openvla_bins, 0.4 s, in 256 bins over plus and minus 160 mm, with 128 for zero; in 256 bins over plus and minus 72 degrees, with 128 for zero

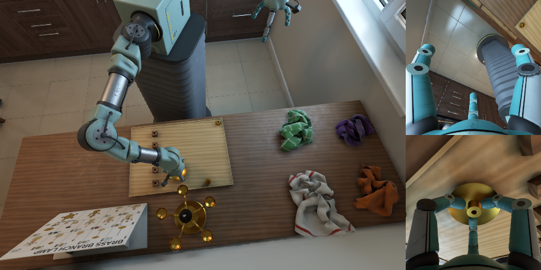R -129 188 1001, 2 40 92, -56 -76 34, 32, tips 0 -24 132, 21 12 133, -21 12 133. L 277 -463 828, 2 39 92, -34 87 -36, 142, tips 0 82 147, 71 -41 147, -71 -41 147. Base. Camera 1010, -2 -39 -92

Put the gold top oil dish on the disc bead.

128 128 128 128 128 128 34 128 130 128 123 125 128 133 125 128 128 128 128 128 128 128 255 128 128 128 128 128 128 128 128 128 128 128 128
